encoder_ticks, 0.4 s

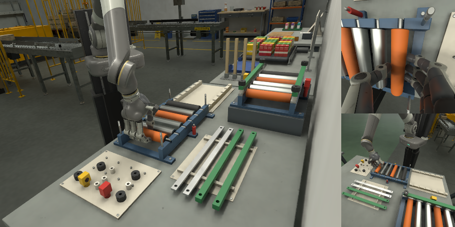R joints -2 44 -11 106 16 51 15, 547 1 71, -13 23 -97, 50 -83 -26, 33, tips 0 -29 175, 30 28 178, 0 28 178, -30 28 178. Torso joints 874. Base. Camera 1299 -231 538, -81 38 -45, 46 89 -8
2024,2548,1923,3258,2231,2623,2224,33,0,-29,175,30,28,178,0,28,178,-30,28,178,874,0,0,2048

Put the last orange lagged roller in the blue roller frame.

2021,2560,1923,3253,2233,2617,2228,18,0,-7,167,30,16,175,0,16,175,-30,14,174,874,0,0,2048
